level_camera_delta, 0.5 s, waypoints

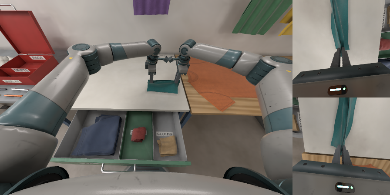R 227 519 569, 1 100 8, 3 -8 100, 8. L 38 519 576, 0 100 9, -3 9 -100, 7. Base. Head 0 51. Camera 793, 0 79 62, 100 0 0

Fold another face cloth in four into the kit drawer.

R466475524507499500498 L466475522506499500499
